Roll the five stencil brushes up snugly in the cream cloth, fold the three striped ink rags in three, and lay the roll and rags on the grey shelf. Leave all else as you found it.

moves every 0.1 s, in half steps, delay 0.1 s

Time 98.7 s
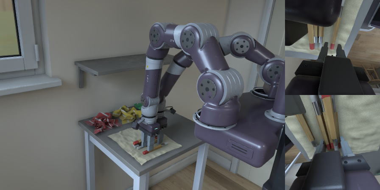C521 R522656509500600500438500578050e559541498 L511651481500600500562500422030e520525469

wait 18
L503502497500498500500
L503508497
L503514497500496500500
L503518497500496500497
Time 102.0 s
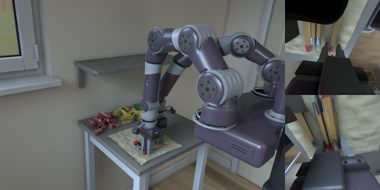C521 R522656509500600500438500578050e559541498 L511655481500600500565500424019e519529470

L501498498
hold
hold
L503498500500500500493
hold
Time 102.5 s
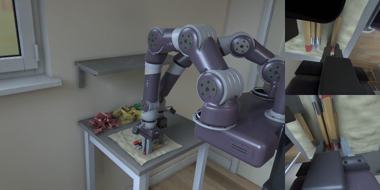C521 R522656509500600500438500578050e559541498 L511655480500600500565500424016e519529469

hold
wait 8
L500492497
L497484495
L491476492
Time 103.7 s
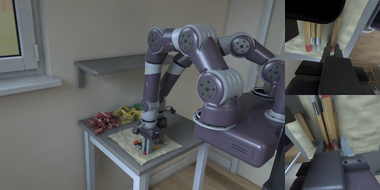C521 R522656509500600500438500578050e559541498 L511655480500600500565500424016e519528469

L485472490
L473474485505502504500
L465480483511504509500
L459486486517504514500
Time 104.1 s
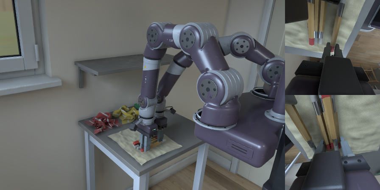C521 R522656509500600500438500578050e559541498 L506650478499600502565503424016e517523464

L460490492521504516500
L469494502519504514500
L478498513518502513500
L486498519515500513500
